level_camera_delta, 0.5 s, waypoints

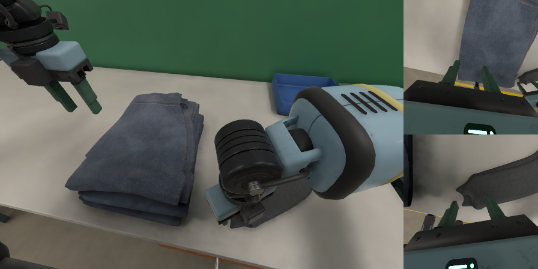R 78 371 134, 12 99 5, 90 -13 41, 60. L -253 204 289, 3 100 8, 99 -2 -15, 50. Base. Head 10 45. Camera 1223, 0 71 71, 100 0 0

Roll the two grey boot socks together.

R502516501500500500503 L500500500 B500500500 E500500
